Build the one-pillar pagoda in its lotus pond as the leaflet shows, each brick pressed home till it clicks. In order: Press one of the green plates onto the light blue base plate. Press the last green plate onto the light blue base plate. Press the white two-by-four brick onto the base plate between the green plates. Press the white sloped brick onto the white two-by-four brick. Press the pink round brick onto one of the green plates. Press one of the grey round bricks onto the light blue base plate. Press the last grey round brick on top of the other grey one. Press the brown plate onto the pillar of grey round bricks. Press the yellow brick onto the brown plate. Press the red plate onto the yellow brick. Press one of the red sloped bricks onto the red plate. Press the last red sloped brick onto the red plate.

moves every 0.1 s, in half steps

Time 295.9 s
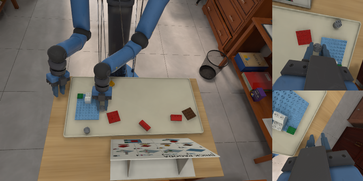C557 R424709371488594467429469437025e444687463 L478719359501593463400499497030e525674445

R447490486493558482500 L423502517498496500500
R445490484493558482500 L437508514498498500500
R445488482493558482500 L449512512
R441488482493558482500 L463516509498500500500
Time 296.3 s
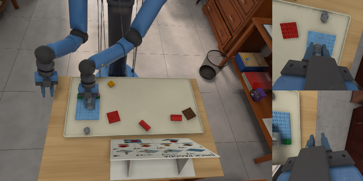C557 R412707368487593467405478476025e440686456 L464721363502592462400500495030e516670444

R439490484491556483500 L476524508498498500500
R443488484493550484500 L488528503
R449488485495540488500 L496528500
R459492489495530492500 L500516500
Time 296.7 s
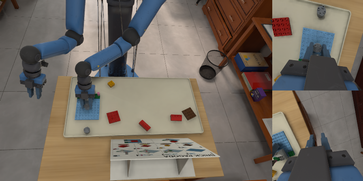C557 R399704364486593468402490515025e435683450 L460727363502592461400500494030e514668444

R471494492496520494500 L500504502
R486496495498510496500 L500500502
R494498498
hold
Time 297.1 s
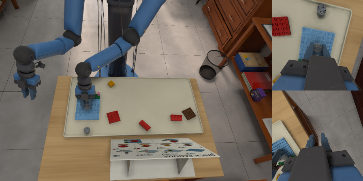C557 R394704363485593467403493524025e433683448 L460727364502592461400500494030e514668444

hold
hold
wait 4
R500500502500502500500 L502504500
L502506500
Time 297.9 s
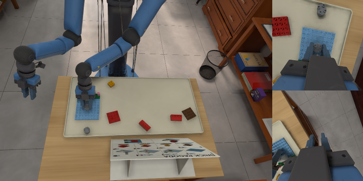C557 R394704363485593467403493525025e433683448 L460728364502592461400500494030e514668444

R500498500 L502508502
L500508502
L500508500
L500508500
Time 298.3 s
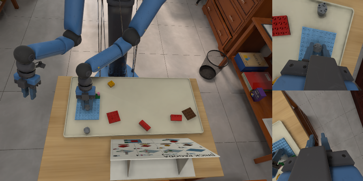C557 R394703363485593467403493525025e433683448 L460729364502592461400500494030e514668444

L502514500502500500500
L502518500
L504518502504500498500
hold
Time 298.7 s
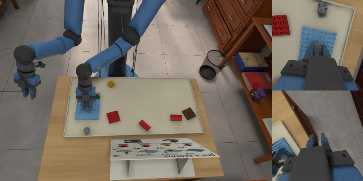C557 R394703363485593467403493525025e433683448 L460730364502592462400500494030e514668443

hold
L502506500500500500500
L500502500500500500512
L500500500500500500500
hold
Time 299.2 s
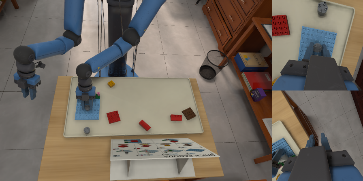C557 R394704363485593467403493525025e433683448 L460730364502592461400500494030e514668444

hold
hold
R500500500
R504500498500498500526 L500494500
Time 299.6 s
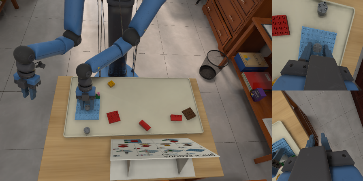C557 R394704363485593467403493525025e433683448 L460730364502592461400500494042e514668444

R523504490500496500500 L504472500
R547508479500492500500 L514452501
R570512469500488500500 L548450501500496502500
R586514462502484498500 L582460500502494502531
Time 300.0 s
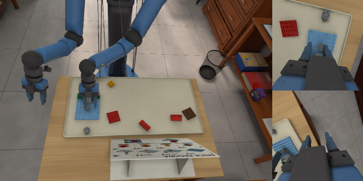C557 R406706357488593467402493518051e436683447 L468720364502592461400499492042e518671445

R591514460502480498500 L600478499502494502500
R591514460500478498500 L606490499502494504500
R589514460500476498500 L608498499502492504500
R589514460500476496500 L606500499502490502500
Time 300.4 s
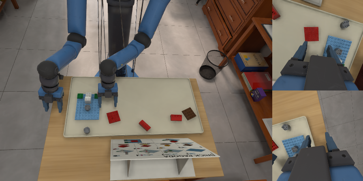C557 R427709348495594466400495500051e440682443 L491718364501593463401496487073e531679451

R590516462500476496500 L604500501504490502500
R592516462500476496500 L604500501504492502500
R591514460500476496500 L606500501502492500500
R589516460500478496500 L608498499500490500500
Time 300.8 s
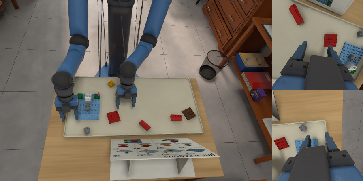C557 R447713339504594466402497482051e445679437 L515718364502594465402495480073e541682455

R588522462500480496500 L606498499502488500500
R582528464500482496500 L604498501502490500500
R558536474500488498500 L606500501500490498500
R535538486500492498500 L606498499500488498500
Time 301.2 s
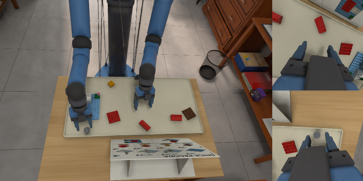C557 R463721332509594467404499471051e450676431 L539718363505594466404495472073e548684459

R516532495 L604498499500488498500
R502522500 L604498501500490498500
R498512500 L606498501500490496500
L606498499500490496500
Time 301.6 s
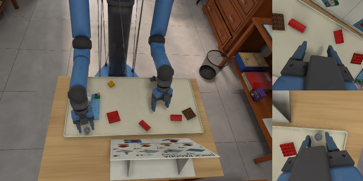C557 R464725332510594467405500470051e450675430 L562718363509594467406497465073e554685460

L606498499498490496500
L606496499498490496500
L606496499498490496500
L606498499498490496500
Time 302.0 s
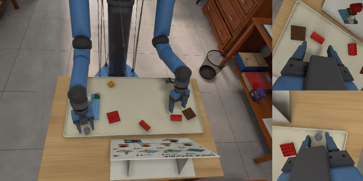C557 R464725332510594467405500470051e450675430 L583717363513593466409498459073e559684458

L606504499498492496500
L600510499498494494500
L578524501500494496500
L552534500500496498500
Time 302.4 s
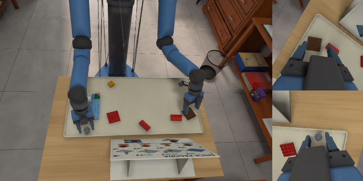C557 R464725332510594467405500470051e450675430 L606721363517593466411500454073e565683455

L526532500498498498500
L506524502
L500512502
hold
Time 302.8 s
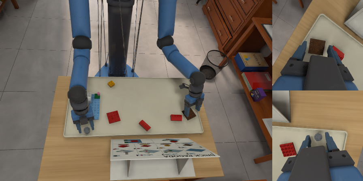C557 R464725332510594467405500470051e450675430 L608726363518592465411500453073e566683456

hold
R500516502
R498530502500502500500
R498532502 L498500500
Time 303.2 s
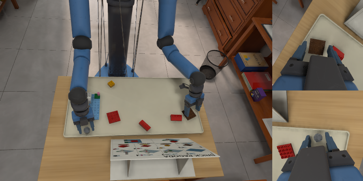C557 R464729332510594467404500471051e450676431 L608726363518592465411500453073e566683456

R498524502500500500460
R498512502500500500460
R500502500500500500460
hold
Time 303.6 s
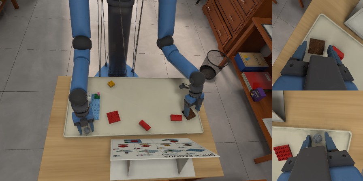C557 R463732332510594467404500470040e450676431 L608726363518592465411500453073e566683456

R500498500500500500460
R500500500500500500467
R500496502
R499478512
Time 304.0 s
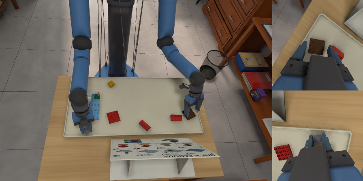C557 R463731333510594468404500470031e450676431 L608726363518592465411500453073e566683456

R498460526500506500500
R494458555500524500500
R492464581502542500500
R490472587502548500500
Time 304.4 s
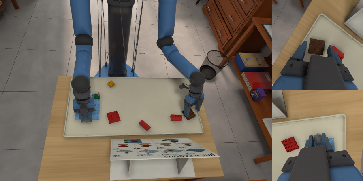C557 R462722346503594466400500492031e450681442 L608726363518592465411500453073e566683456

R490480581500548500500
R493490567500538500500
R494496555500528500500
R497500542500518500500
